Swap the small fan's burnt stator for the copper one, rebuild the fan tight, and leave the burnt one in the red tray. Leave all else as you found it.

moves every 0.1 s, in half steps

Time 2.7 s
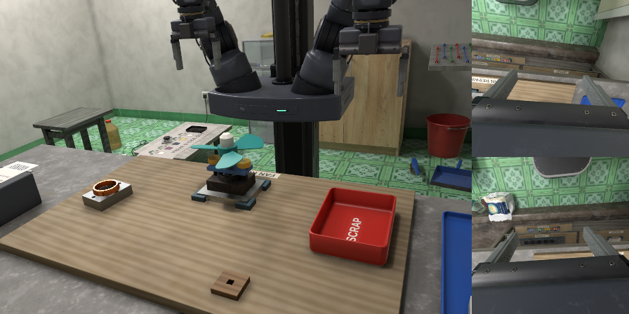C524 R472547513500600500591500458110e458457584 L564555440500600500590500457110e590464507

R501498502 L501498502
B503502500
B511507499
R500500500 B523514498
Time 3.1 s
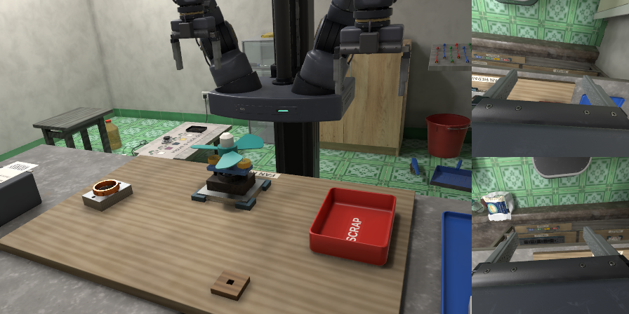C524 R472547511500600500590500457110e458457582 L564555437500600500590500457110e590464505

B534521497
B543528497
B550532496
B555535496
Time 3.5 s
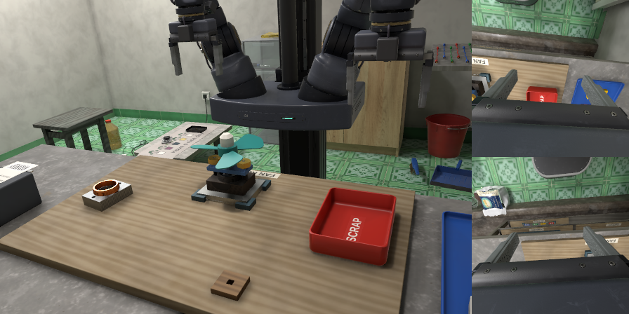C524 R474547490500600500590500456110e460457563 L566555415500600500590500456110e592464485

B556535496
B557536496
B553534496
B546529496
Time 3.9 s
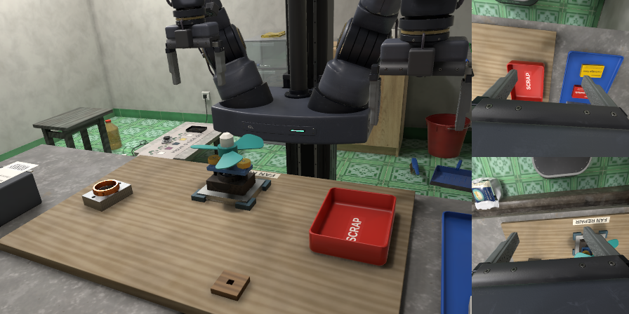C524 R476548464500600501590500455110e463457538 L567555388500600501589500455110e594464458

B539525497
B528518498
B518512499
hold
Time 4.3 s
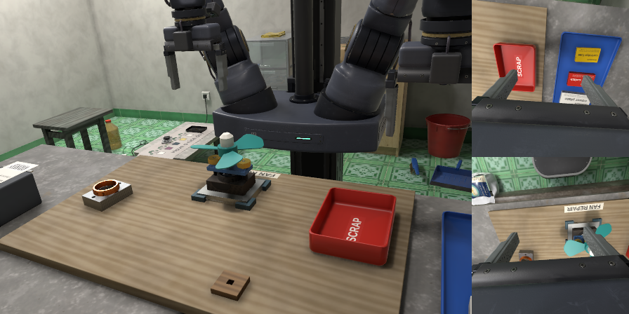C524 R477547452500600501589501455110e465457524 L567555375500600500589500454110e595464443

L498498505
hold
hold
hold
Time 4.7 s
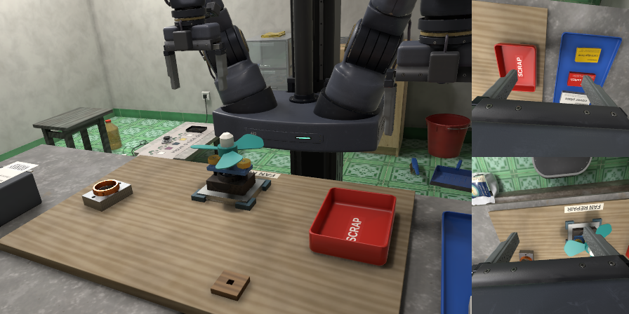C524 R477547452500600500589500455110e465457523 L567555376500600500589500454110e595464442

hold
hold
hold
R506502487500480500491 L478502515507480512495
R514506467500456500474 L455508529515458524488
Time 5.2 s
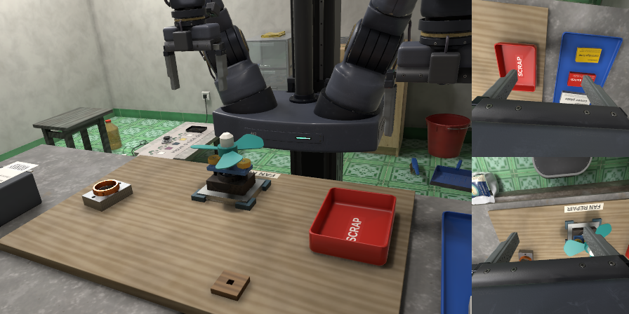C524 R477547451500600500591500459110e465457522 L566555377497600501591503458110e595464442

R523512445500428500500 L436512540526438531500
R529514432500410500460 L427510544534432535481
R532514424500398500461 L422508548540428534500
R531514423497394499460 L420508548544428533488
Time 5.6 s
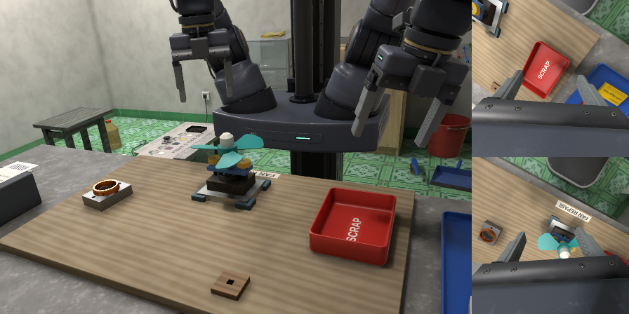C524 R483550438500600501599500516077e464460507 L552558385471594516596529506091e595466440

R531516423497394499472 L422508548551432530500
R530516425498398501475 L423506547555436529493
R529514432498408501500 L422506548562438524500
R523512447498426501500 L422510548565444521493
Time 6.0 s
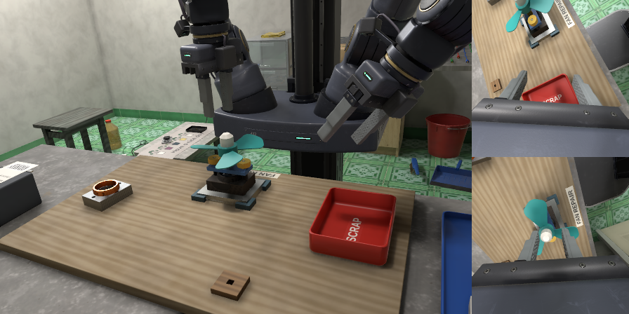C524 R489554422500600500564500577038e463467491 L536560394443577529574532560077e595468436

R516516467497452499500 L417522552567450520500
R507518485500476500500 L414538550564458517500
R501512497500492500500 L421554546549470512500
R499504503500498500497 L435564537532480507500
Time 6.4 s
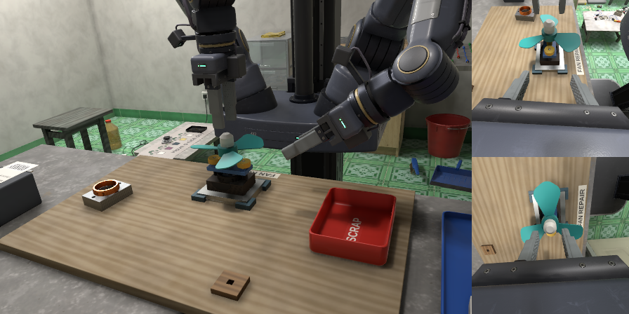C524 R491557417500600500545500590038e463471485 L518567404425554538548505587070e591476425

R499500504500500500497 L456554526515490505500
R499498503498500501497 L475536518505496502497
R501498502 L490518508500500500497
L497504503500502500497
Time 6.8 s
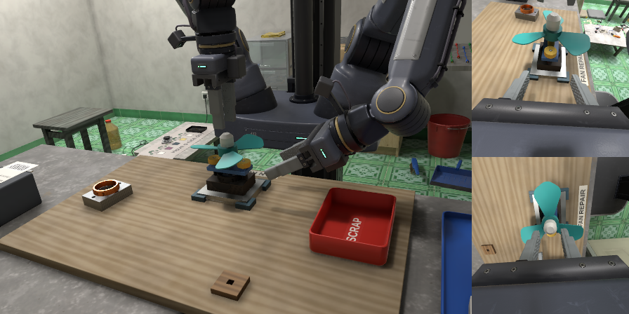C524 R491557418500600500544500590035e463470486 L512576407422550538544500590070e589483419

hold
hold
hold
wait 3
R499498504 L499498504
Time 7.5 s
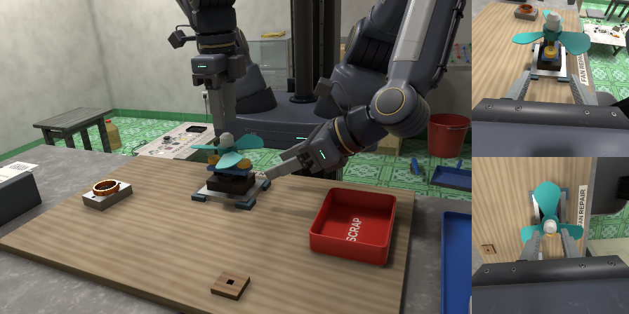C524 R491557418500600500544500590035e463470486 L512576407423550539545500589067e588483419

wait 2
R499498503
L501498502
R499500503 L497500503
R499510503 L478514510
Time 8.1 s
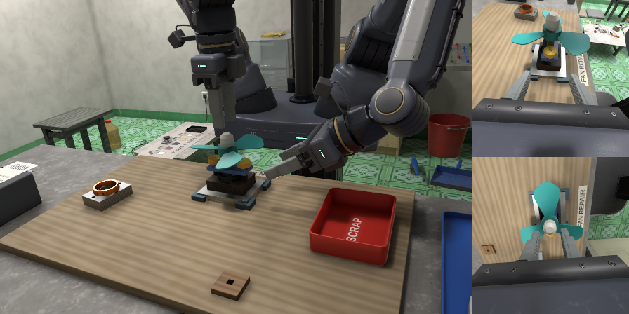C524 R491557418500600500544501590035e463470486 L512576408423550539545500589067e588483419

R500524500 L456530520
R500534500501500497500 L440540528
R499538503 L435542532
R499530503500500500500 L446534528
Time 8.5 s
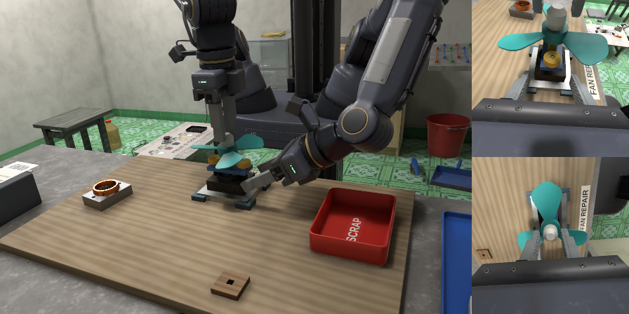C524 R491564418501600500545499590035e462472483 L500584413423550539545500589067e582488414

R501520504 L465524521
R503510503 L483518511498500501500
R501506502 L496516506
hold
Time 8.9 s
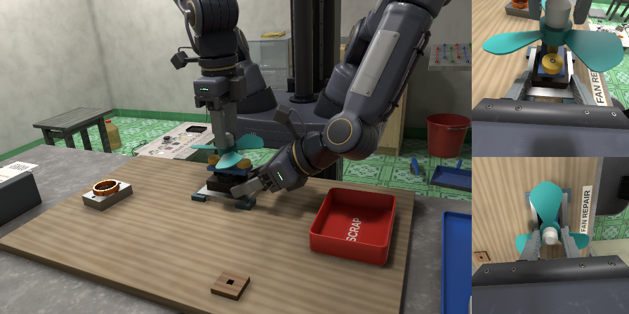C524 R491566418500600500544500590035e462473482 L496587415422549539545500589067e579492411

L503506501499500498500
hold
R501498502500500500478
hold
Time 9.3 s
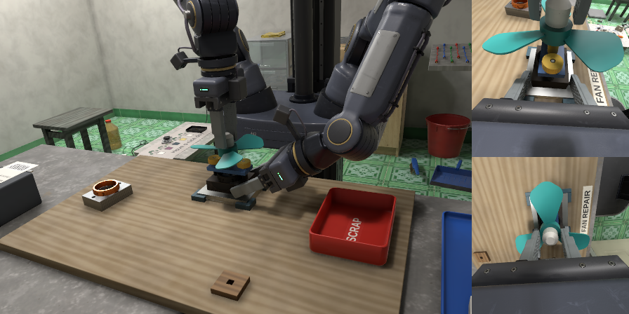C524 R491566418500600500545500590035e462473482 L496587415422549539545500589067e579492411

hold
hold
hold
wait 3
R499486503
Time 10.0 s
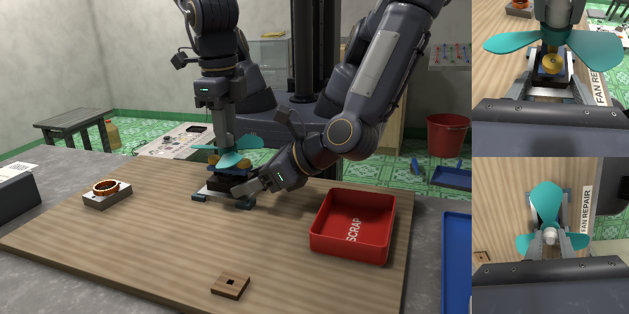C524 R491566418500600500545500590025e462473482 L496587415422549539545500589067e579492411

R499472503
R501462502
R501460502
R501456502
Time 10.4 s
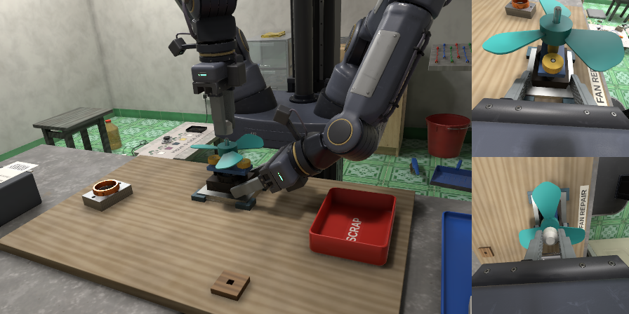C524 R491559418500600500544500590025e463471484 L496587415422549539545500589067e579492411

R498462505
R485470518
R469478537
R442506564
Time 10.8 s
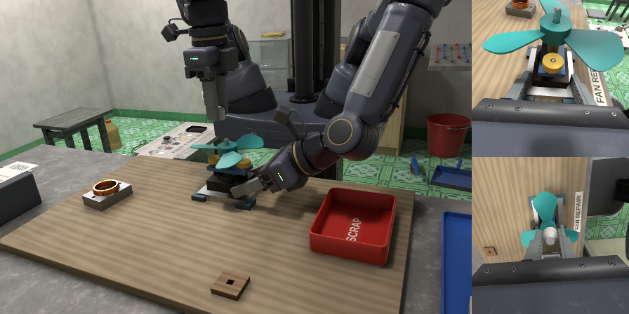C524 R487554422500600500544500590025e461468490 L496587415422549539545500589067e579492411

R424532585
R415556595
R419566593
R426582584
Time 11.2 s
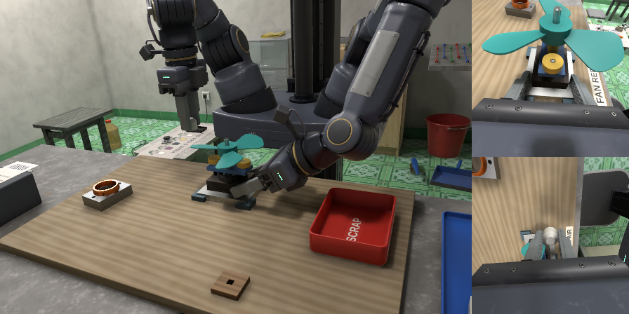C524 R470566441500600500544500590025e455465504 L496587415422549539545500589067e579492411

R434594575
R444594563
R453588553
R472566534
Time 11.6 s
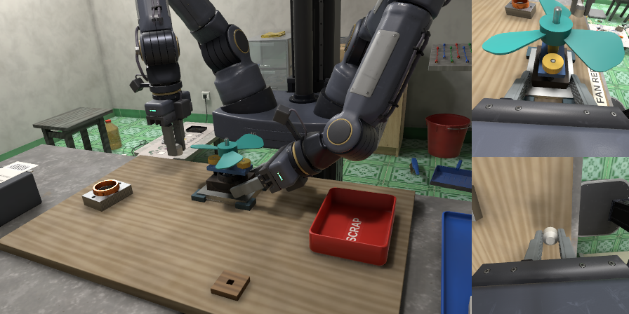C524 R459585453501600500544499590025e449468505 L496587415422549539545500589067e579492411

R489544517
R498520505
hold
hold
hold
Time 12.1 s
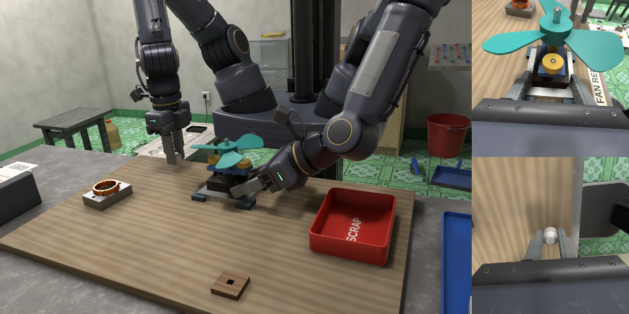C524 R458589454500600500544500590025e448470503 L496587415422549539545500589067e579492411

hold
hold
R502498499
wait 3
R501512502
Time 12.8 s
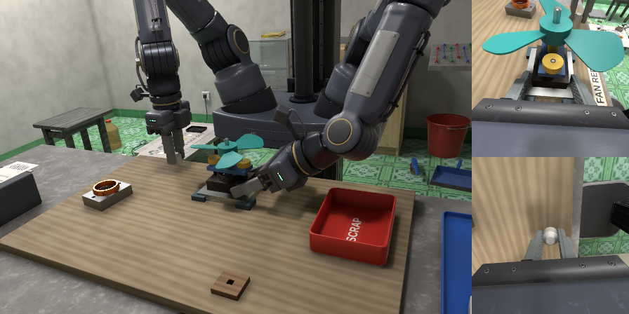C524 R459589453500600500544500590025e448470502 L496587415422549539545500589067e579492411

R500524500
R501522502
R500510500500500500511
hold
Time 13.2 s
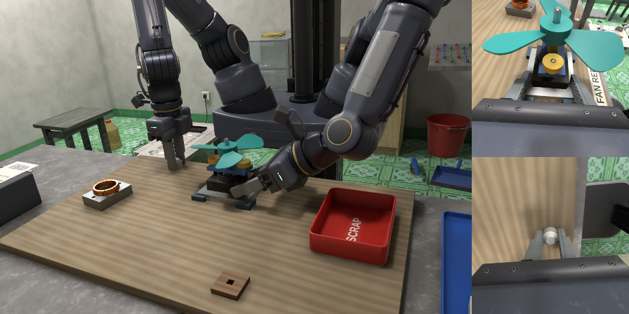C524 R458592453500600500544499590025e447471500 L496587415422549539545500589067e579492411

hold
hold
R501500502
hold
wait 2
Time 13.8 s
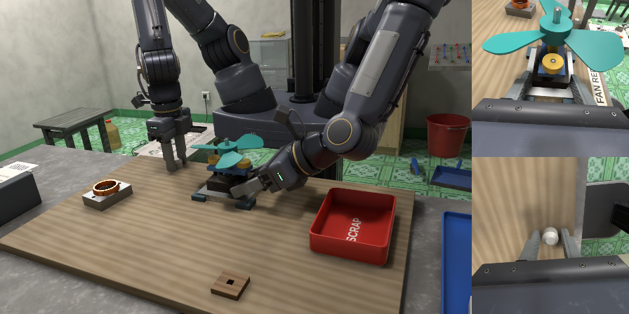C524 R458592453500600500544499590036e447471499 L496587415422549539545500589067e579492411

R501474502
R504446499498500501503
R514418486498496501500
R528406471500490500506
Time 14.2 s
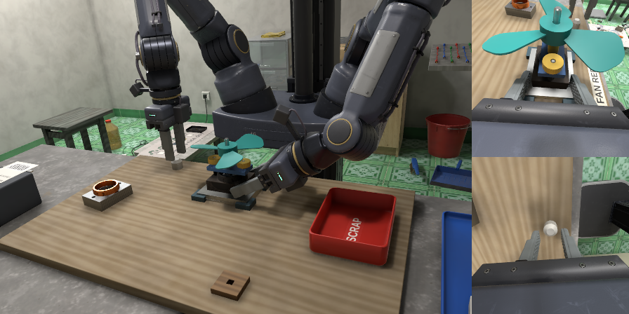C524 R459583452500600500544500590036e449468506 L496587415422549539545500589067e579492411

R543404455500484500500
R555410442500482500507
R566422429500478500500
R572440423500474500504
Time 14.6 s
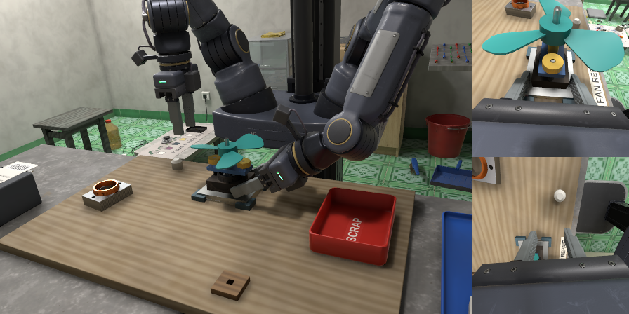C524 R470565441500600500532500595045e454465506 L496587415422549539545500589067e579492411

R580458416500472500500
R581472413500472500500
R575480420500474500500
R560486436499478498500
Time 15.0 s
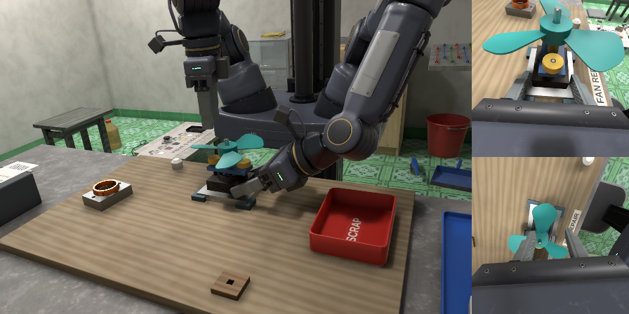C524 R486558423500600500513500599049e458469490 L496587415422549539545500589067e579492411

R539500460499486498500
R520512480498492501500
hold
hold
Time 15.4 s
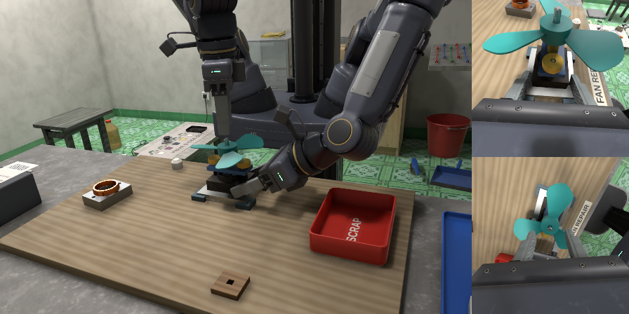C524 R491559417500600500506500600049e461472484 L496587415422549539545500589067e579492411

hold
hold
R501500502
hold
hold
R499500503
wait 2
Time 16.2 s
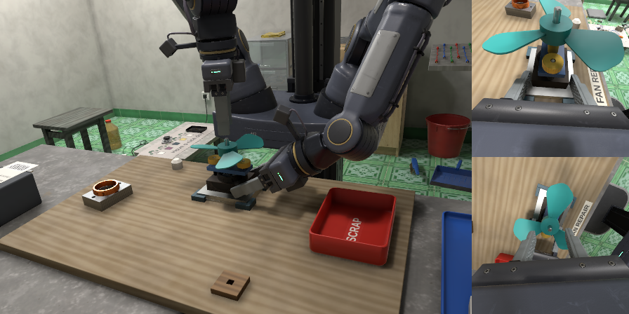C524 R491559418500600500506500600049e461472484 L496587415422549539545500589067e579492411

hold
R501526502
R500550500
R501550502
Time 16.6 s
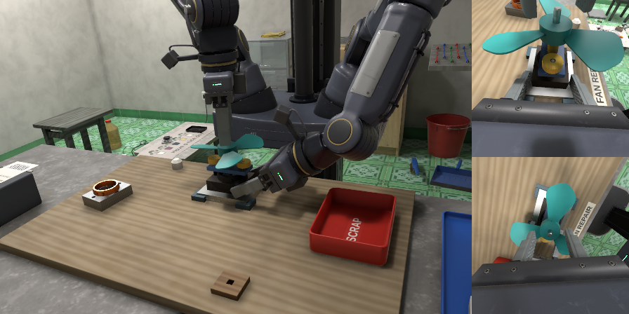C524 R491566417500600500506500600049e460474482 L496587415422549539545500589067e579492411

R501528502
R501512502
R499508503
hold
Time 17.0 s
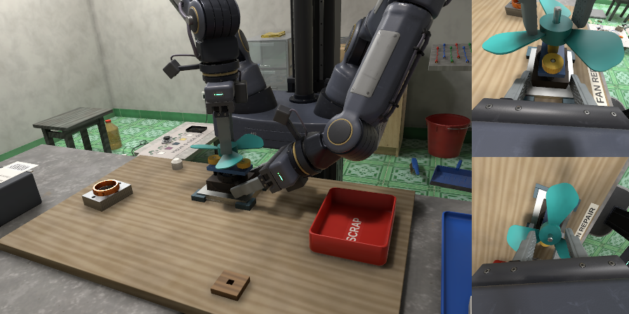C524 R491569417500600500506500600049e460475481 L496587415422549539545500589067e579492411

hold
hold
R501498502500500500476
hold
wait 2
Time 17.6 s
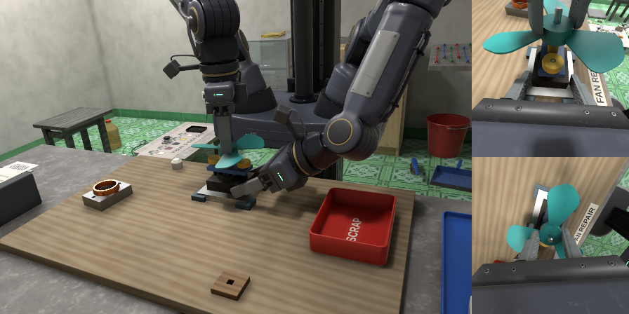C524 R491569417500600500506500600037e460475481 L496587415422549539545500589067e579492411

hold
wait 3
R501484502
R501466502
R501454502499500498500
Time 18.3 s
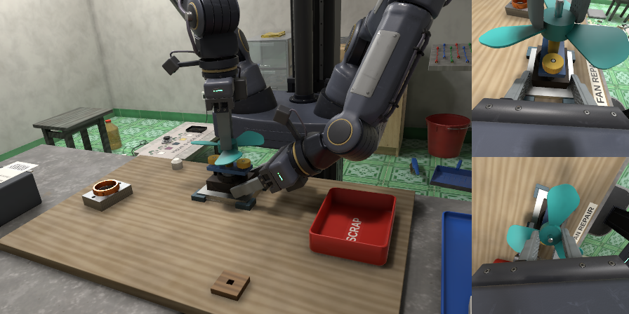C524 R491566417500600500506500600037e460474482 L496587415422549539545500589067e579492411

R501452502
R501448502
R498444501500502500500
R487446494500512500500
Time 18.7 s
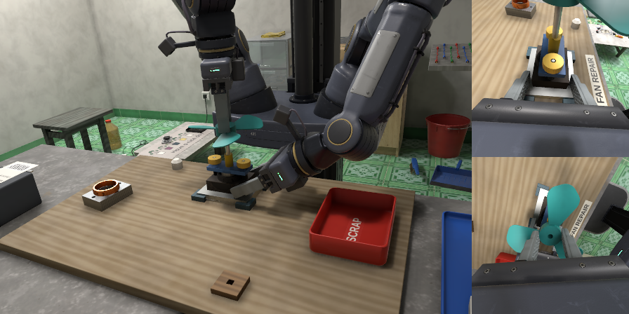C524 R491557417501600500506500600037e461472485 L496587415422549539545500589067e579492411

R470458483500528500500 L504502501
R443496465500556500500e492516484 L513490495
R417522447500580500500 L529472487
R402542440500594500500 L555448476
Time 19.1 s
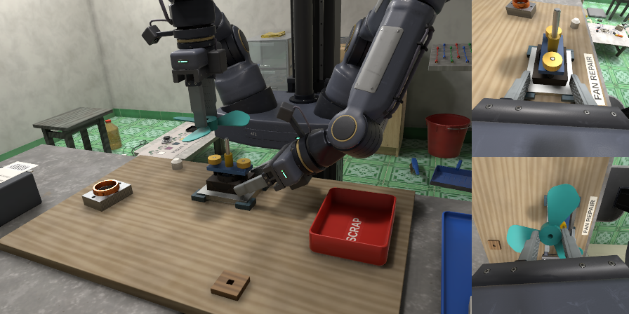C524 R480554410501600500541500591037e460474483 L499585413423550539545500589067e581490413

R403550439500594500500 L571434468
R409566442500592500500 L557420475493504498500
R414574446501586502500 L524416489484510497491
R415580448501584502500 L492428507462524495500
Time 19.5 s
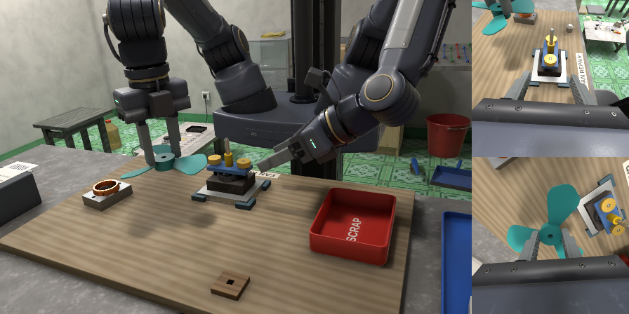C524 R462567398501600501588499548037e458484473 L509570408424553539548504588067e587478423

R418580449498580501500 L476448515439538490483
R431572457498568501500 L468462518429548487500
R443564467498554501500 L466466519431554485484
R469546479498532501500 L470472517436556483500
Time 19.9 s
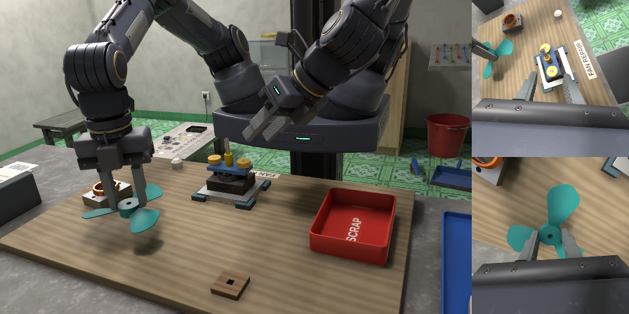C524 R447582389500600501600500501037e457498463 L504561411441574531573533560043e583468435

R487534492498514501500 L470476517437562480494
R497516499498504501500 L472484517443566478500
L472490517448568474495
L472496517454572472500
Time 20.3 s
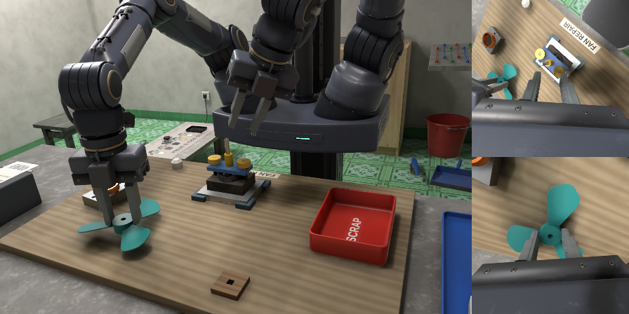C524 R445587387500600500600500494037e456501461 L498558414465592518594534505032e574464441

L472498517459572470495
L474500516465574468500
L476502515469572467500
L483510511480552473500
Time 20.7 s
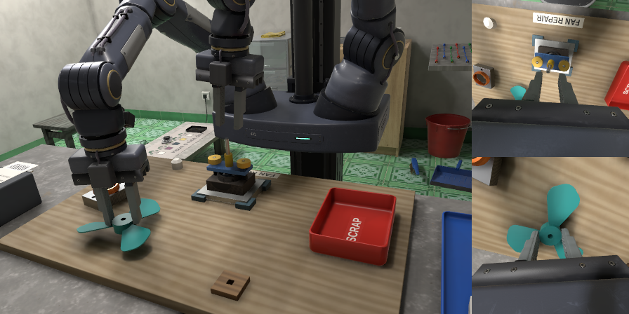C524 R445587387500600500600500494037e456501461 L492558417493600504587508451027e561465444

L491518505490528484500
L499516503495512493500
hold
hold
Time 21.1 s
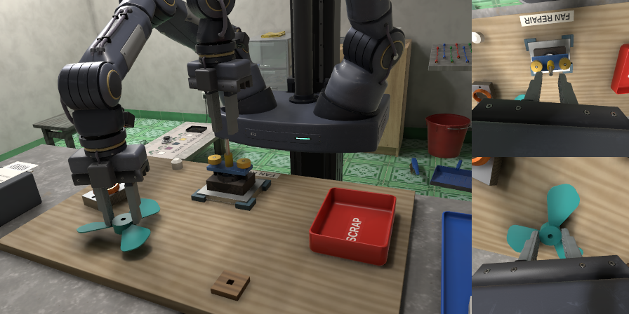C524 R445587387500600500600500494037e456501461 L491561418501600499580499439027e556466444

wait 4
L503500501
hold
hold
L503498501
hold
L503502501
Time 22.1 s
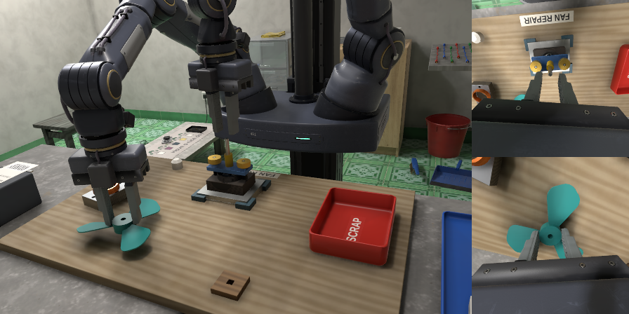C524 R445587387500600500600500494037e456501461 L491561417500600499580499440027e556466444

L501508502
L501520502501502502500
L501534502
L502544499
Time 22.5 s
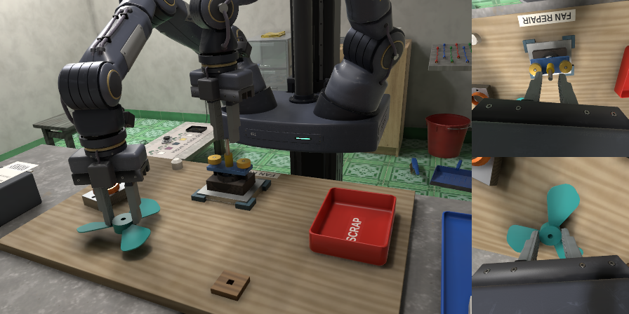C524 R445587387500600500600500494037e456501461 L491566417500600500579500439027e555467443

L502544499
R501506502 L503538501
R501516504 L501526504
R501522504 L501516502
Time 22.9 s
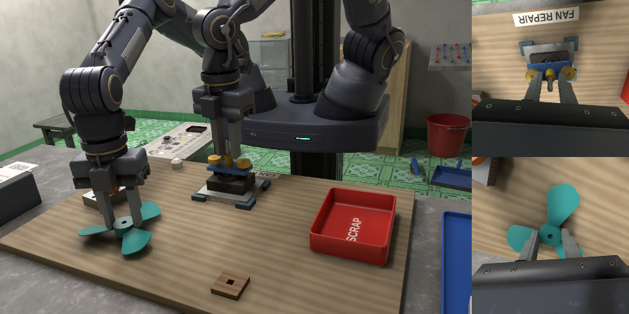C524 R445589387500600500600500494037e456502461 L491573417500600500579500439027e552470441

R501514504 L501508502
L503504501
hold
hold
R501500502500500500513 L501500502500500500473
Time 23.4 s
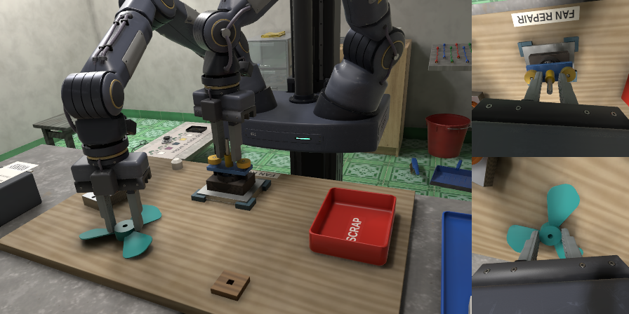C524 R445590387500600499600500494037e456503460 L491574417500600500579500439027e551470441

hold
hold
hold
hold
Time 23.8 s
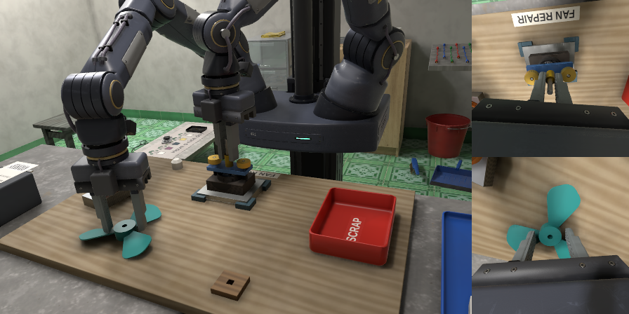C524 R445590387500600500600500494050e456503460 L491574417500600500579500439015e551470441

hold
L501480502
R503496501 L501462502
R503488501 L501448502
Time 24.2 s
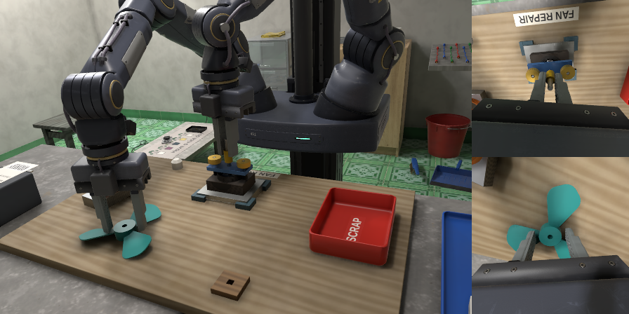C524 R445590387500600500600500494050e456503460 L491571417500600500579500439015e552469442

R503474503500504500500 L503444501
R513458512500520500500 L503442501
R525448523499544498496 L504444501500502500500
R543450537499574498500 L520452497499514498500
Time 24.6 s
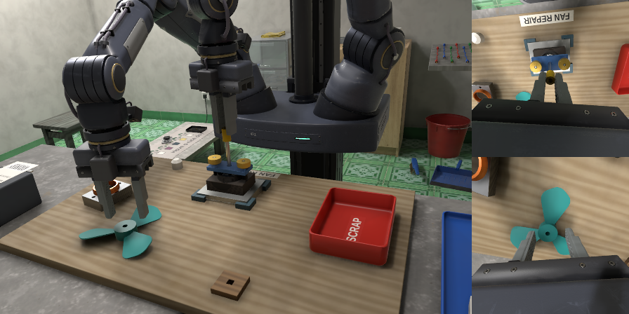C524 R447583389500600500598499480050e457497463 L491560417499600500579500439015e557466444

R553462547501594496493 L543466491499532498500
R559468551501602496500 L578494480500558500500
R560468553502608495493 L608518469502578499500
R562468552502608495500 L624534466502590499500
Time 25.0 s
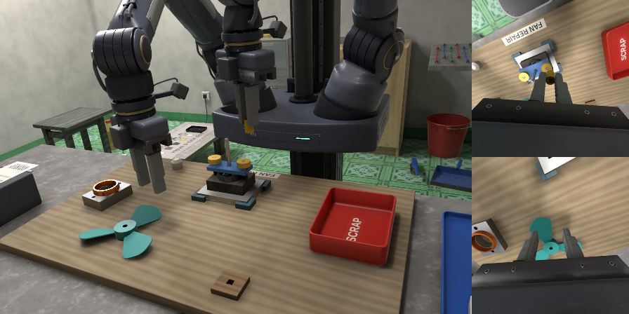C524 R459576399502600499562497421040e465482470 L505557413500600500552500414015e569464443

R560470553502608495497 L626536467500594500500
R560470553502608495500 L626538467498598501500
R560470555504608492500 L626536467497598499500
R560474553504608492500e542458540 L624536468499596498500
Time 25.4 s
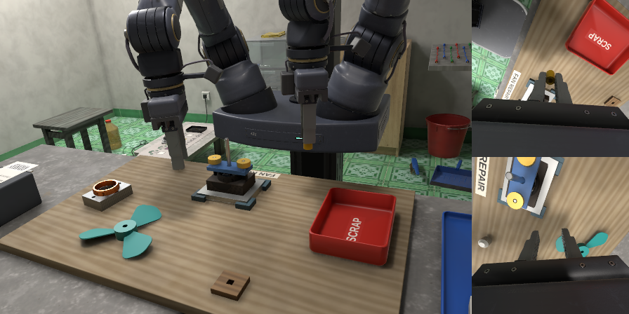C524 R471570410505600498491498400037e474471479 L531565406500600500487500401015e586463442

R557478552504606494500e542462540 L626536467499596498500
R553482547504596494500 L623538468500594500500
R547488540504584494500 L617540470500590500500
R530500530505558496500 L587554477499568498500
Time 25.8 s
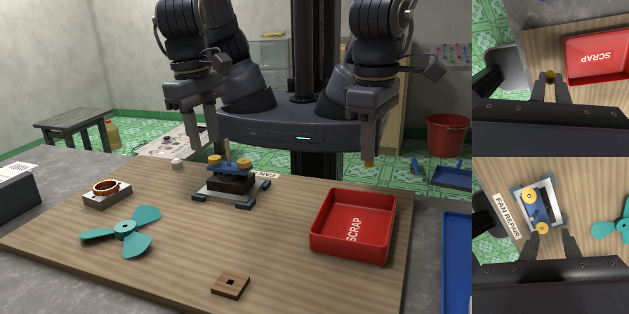C524 R482567419507600496430502429037e483464487 L556573399499600500430500429015e598465443

R517508517503534497500 L557566486497544499500
R505508509 L523558494499522498500
R501504504500504500500 L506540500500508500500
L499518503
